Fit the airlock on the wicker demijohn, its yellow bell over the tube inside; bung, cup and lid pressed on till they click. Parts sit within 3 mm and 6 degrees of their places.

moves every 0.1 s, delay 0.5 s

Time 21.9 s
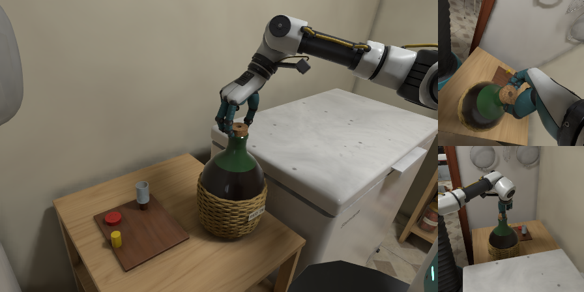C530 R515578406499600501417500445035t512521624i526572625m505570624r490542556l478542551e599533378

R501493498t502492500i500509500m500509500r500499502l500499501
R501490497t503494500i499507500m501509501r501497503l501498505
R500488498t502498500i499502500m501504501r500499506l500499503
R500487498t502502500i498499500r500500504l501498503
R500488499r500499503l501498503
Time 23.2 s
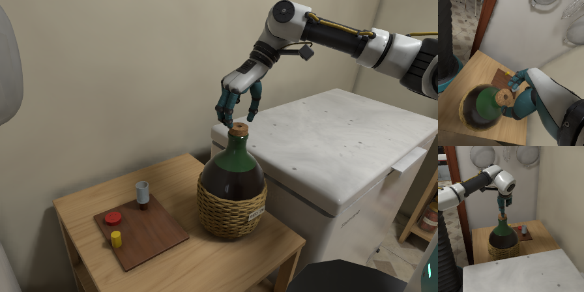C530 R515571406500600500417500444050t515514624i524579625m506579625r490540564l479538557e600528378

Rt500511500i500488500m500488500
Rt500509500i500496500m500495500
Rt500504500i500496500m500495500
Rt500502500i500496500
Rt500502499i500498499m500498499
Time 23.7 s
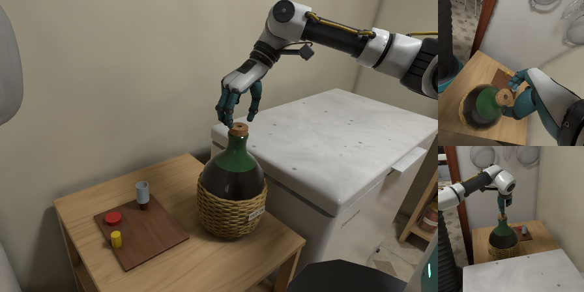C530 R515571406500600500417500444045t515517624i524576625m506576625r490540566l479539559e600528378

Rt502518494i499492497m500491496r500501498l500500498
Rt500504499i500498500m500497499r500501500l501500500
Rt501513496i499493499m499493498r500500499l500500499
Rt499492504i501503502m500505503r500500502l500500501
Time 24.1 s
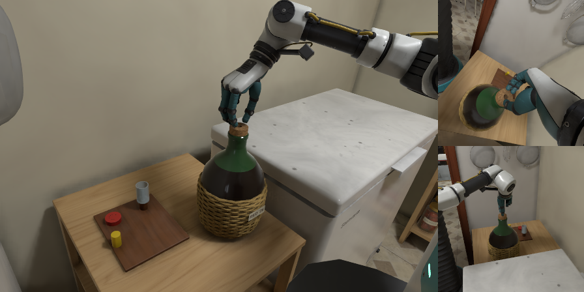C530 R515571406500600500417500444020t515530624i524565625m506564625r490540566l479539560e600528378

Rt500503500i500499500m500499500r499500500l500500499
Rt499491503i501504501m501505502r500500501l500500501
hold
R500499499
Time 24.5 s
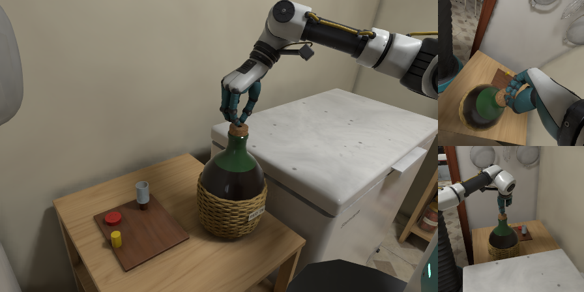C530 R515571406500600500417500444003t516540621i523559624m506557623r490541564l479539559e600528378

R500500499
hold
R499500499t500499500
hold
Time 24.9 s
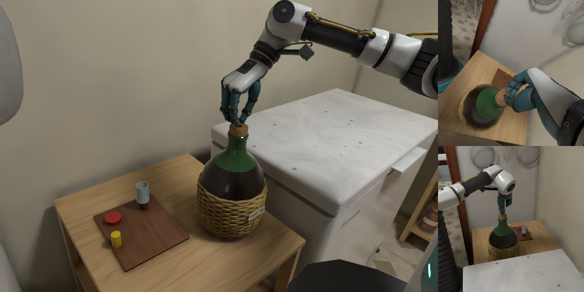C530 R515571406500600500417500444005t516539623i523559625m506558624r490540565l479539559e600528378

R500500498
R500501499
R500502499
R500504499
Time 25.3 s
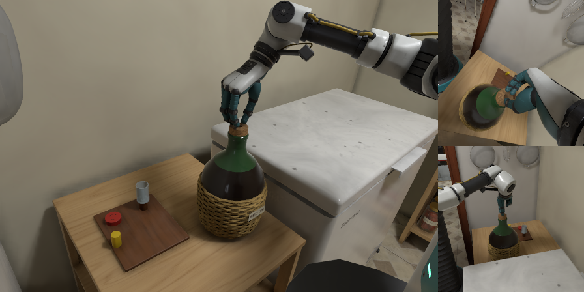C530 R515572406500600500417500444014t515532624i524561625m507561625r490540566l478539560e600528378

R500507499
R500510499m499501500
R499512499
R499515499
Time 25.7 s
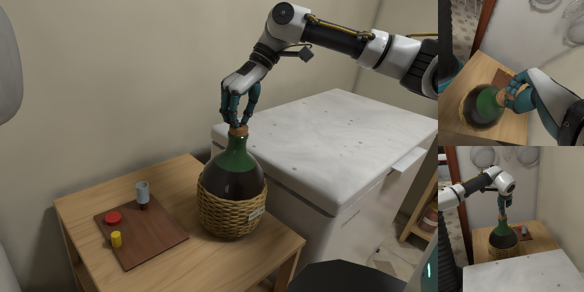C530 R515573406500600500417500444015t515532624i524561625m507561625r490540566l478539560e600529378

R499517499i500501501
R499519499t501501500
R499519500t502506499i500498500m500498499r500500499l501500499
Rt502513497i499496499m500495498r500500497l501500497
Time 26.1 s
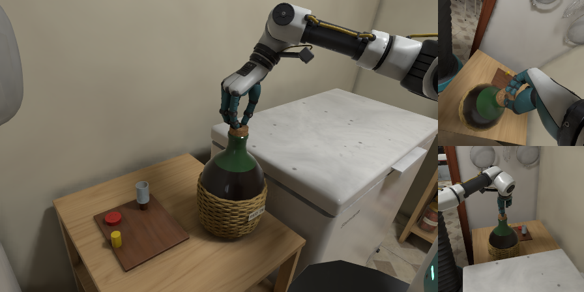C530 R515573406500600501417500444015t515531624i524561625m506561625r490540566l478539560e600529378

Rt503517495i499494498m500493497
Rr500500497l501500497
Rr500500497
Rt503512497r500500497l500500498
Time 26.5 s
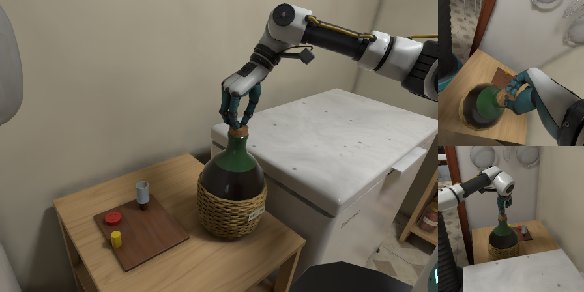C530 R515573405500600501417500445015t514531624i523561625m506561625r490540566l478539560e600529378

R501515502t501501500i500498501m500501501r500500497l500500498
R503507503t500498501i500500502m500502501r500500497l500500498
R503499503t500496502i500501502m500503502l500501498
R502494502t500495502i501501501m500503501r500501498l500501498
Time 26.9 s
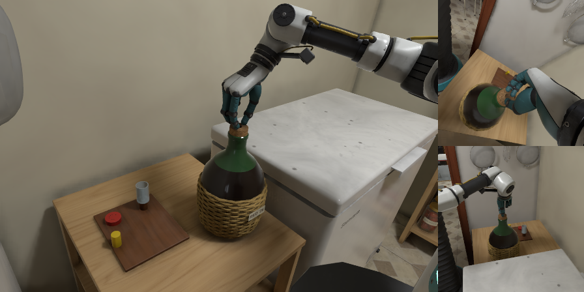C530 R516573406500600501417500445011t513533623i523562625m506556622r490540563l479539557e599530378

R500491500t499488503i501503501m501505502r500500506l500499505
R498488497r500500505l500499505
R499490496r499500504
Rt500498501r500500502l500500502
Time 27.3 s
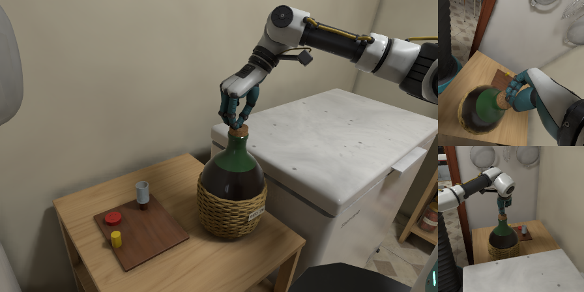C530 R515574405499600499417498445000t516545620i523557623m506555623r490540559l479539554e599530378

R500498499r500500502
Rm500501500r500500502l500500502
Rr500500502
hold
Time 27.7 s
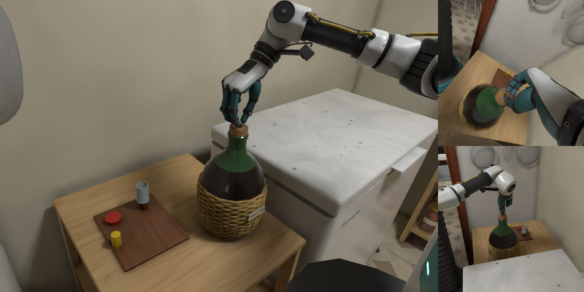C530 R515571406500600500417500444012t515534624i524561625m506561625r491540562l479539557e600528379

R499496498t500492500i500508500m500508500
R498488498t500480500i500520500m500520500
R492484500500502500500t500477500i500523500m500522500
R479490502500506500500
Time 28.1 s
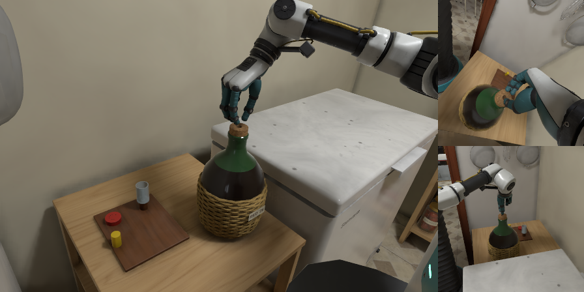C530 R515570406500600500417500444015t515532625i524562625m507561625r490540565l478539559e600528379

R466499503500510500500
R455506504500514500500
R448510505501516500500
R445516504501517499500
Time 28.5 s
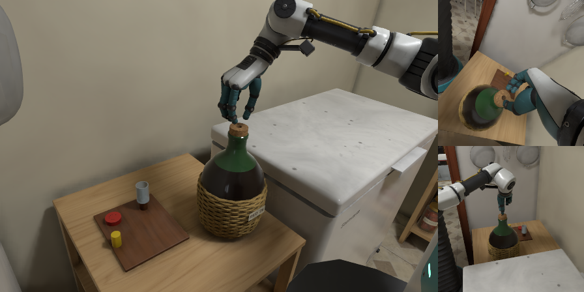C530 R515568406500600500417500444033t515523625i524571625m507571625r490540566l478539560e599528379

R447523504501518499500
R453530504501518500500
R458536504501518500500
R461540504501518500500
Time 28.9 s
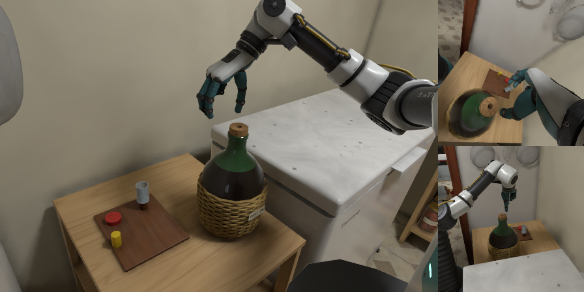C530 R503567407499600499410499456064t515507625i524586625m507586625r490540566l478539560e584549379

R463543503501518500500
R466545503501518500500
R467546503502518500500
R469546503502517500500
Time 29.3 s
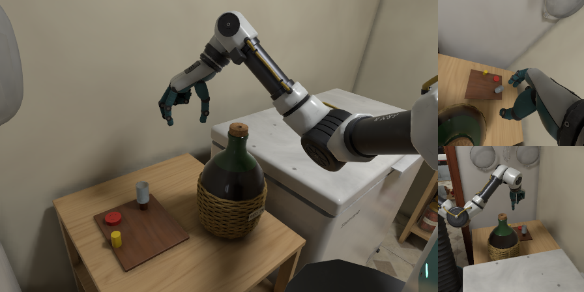C530 R481576409500600499402500479064t515507625i524587625m507586625r490540566l478539560e557566371

R473544502502516500500
R480541502501512500500
R488535501501506500500
R495529501501503501500
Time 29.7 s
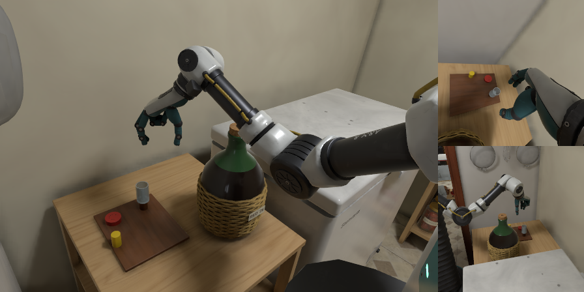C530 R466594410500600499400500504064t515507625i524587625m507586625r490540566l478539560e541574359

R499522500
R501513500
R501505499501500500500
hold
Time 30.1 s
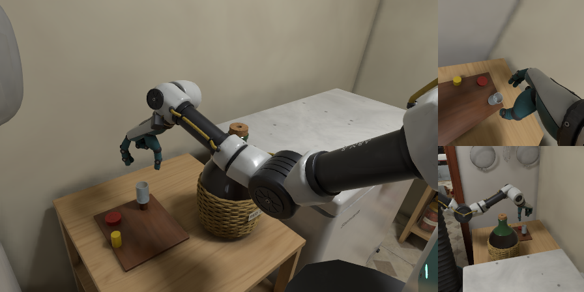C530 R455610411500600499403501524064t515507625i524587625m507586625r490540566l478539560e531577350

hold
R500498499
hold
hold
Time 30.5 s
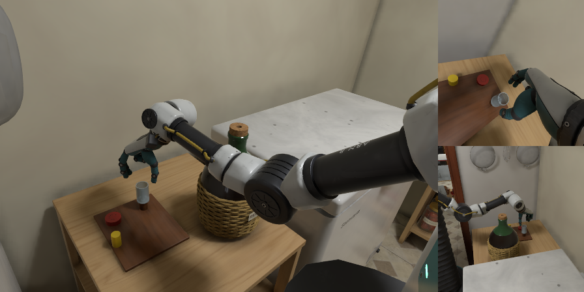C530 R452622411500600499404500528064t515507625i524587625m507586625r490540566l478539560e530578348

hold
hold
hold
R501498499
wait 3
R501503498t500505500i500494500m500495500
R501508498
R501513498i500494500m500495500
R500513499t500504500i500495500m500495500
R500514499t500504500i500495500m500495500
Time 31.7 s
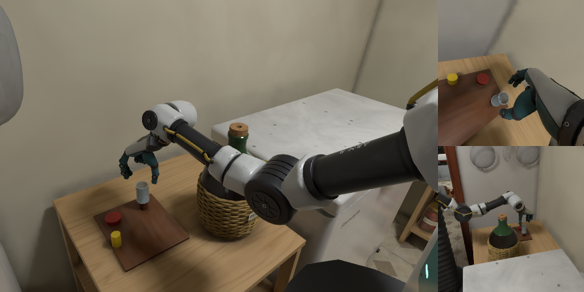C530 R452622411500600500404500528064t515507625i524587625m507586625r490540566l478539560e530578348

R500513499t500504500i500495500m500495500
R501511499t500504500i500495500m500495500
R501508499t500504500i500495500m500495500
Rt500504500i500495500m500495500
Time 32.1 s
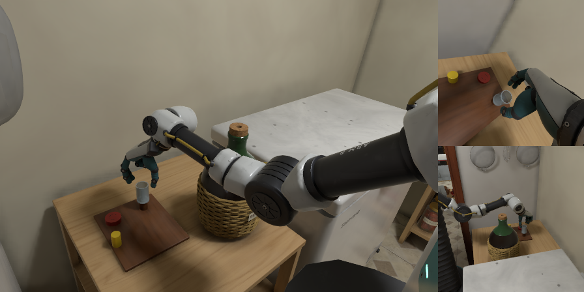C530 R453627411500600500404500528054t515512625i524580625m507580625r490540566l478539560e530578348

R501500498t500505500i500496500m500495500
Rt500505500i500496500m500495500
Rt500505500i500496500m500495500
R500498499t500501500i500495500m499500500
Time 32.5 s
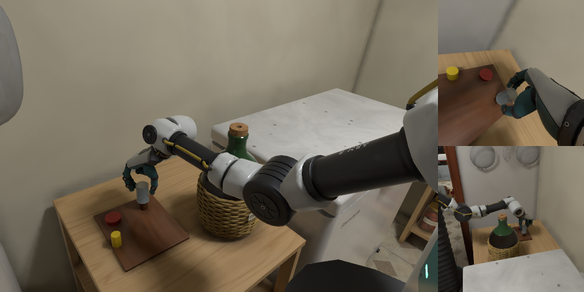C530 R453632411500600500404500528042t515517625i524573625m507574625r490540566l478539560e529578347

Rt500505499i499499500m500498499
Rt501513497i499496499m500495498r500501498l501500498
R501497499t501516496i499494498m500493498r500500497
R500489499r500500497l501501497
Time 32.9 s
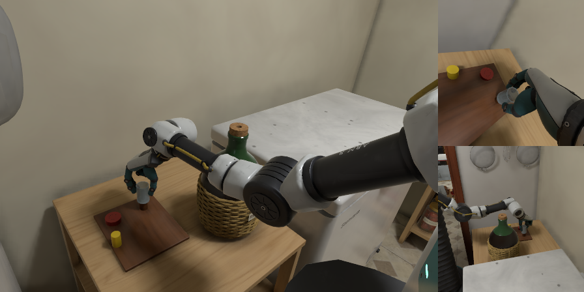C530 R453633411500600500404500528032t515521625i524568625m507568625r490540566l478539560e529578347

R500480499i499492498m500492498r500500497
R501468499r500500497l500500498
R503458498500499500500r500500497l500500498
R507450497500496500500t501516497r500500497l500500498
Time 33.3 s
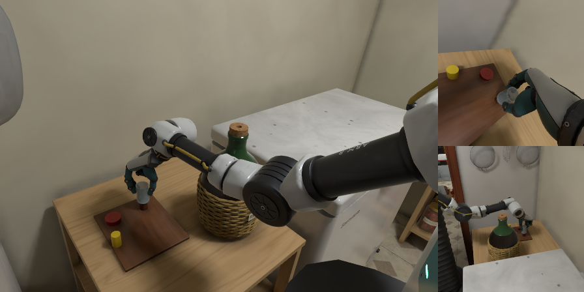C530 R453633411500600500404500528030t515523624i524568626m506568625r490540565l479539558e529578347

R513448497500493500500t501517496i499491498m499492497r500500497l500501498
R520448497500489499500t501519495i498490497m499491496l500501498
R524449496500486499500t502520495i498489497m499490496r499501498l500501498
R526451496499485500500l500501498
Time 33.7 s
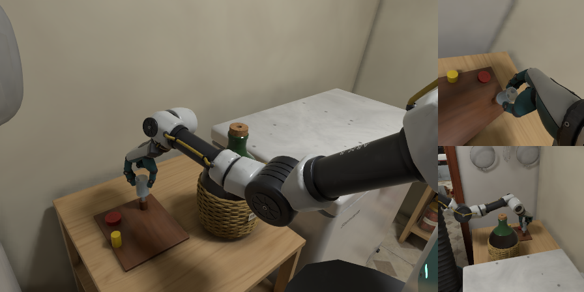C530 R453624411500600500404500527029t515523624i524567625m507567625r491540561l479540556e530578348

R527451496499485500500m500491497
R529450496499484500500r500501499
R528451495499484500500
R530451495499484500500
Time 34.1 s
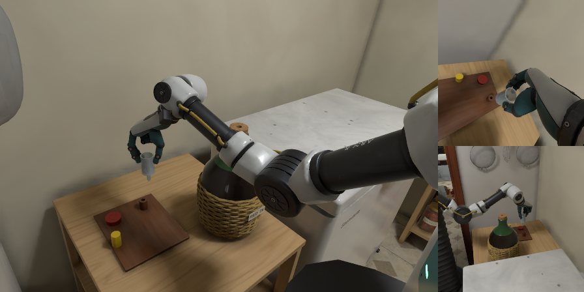C530 R459604411500600501401500516028t515524624i524567625m506566625r491540558l479541553e535577352

R532453495499485500500r500502499
R535456495500485500500
R538458495500484500500
R542463494499484500500
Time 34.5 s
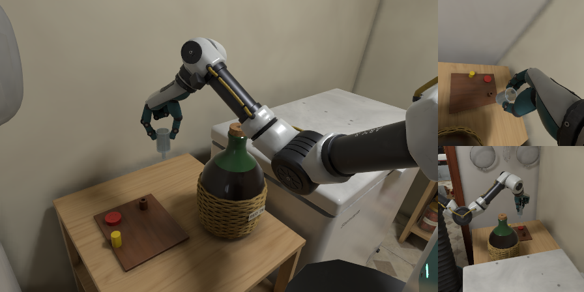C530 R470584410500600501400500495028t515524624i524567625m506566625r490541557l478542551e544572362

R546468493499485500500
R547477493499486500500
R546484494499487500500
R541490494499488500500
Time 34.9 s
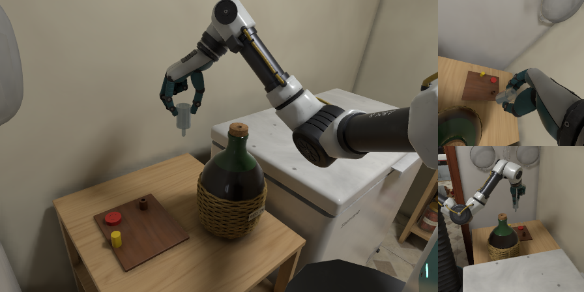C530 R483567409500600501404500473028t515524624i524567625m506566625r490543556l478542551e554563372

R535494495499490500500
R524501496
R514505498499498500500
R506505498
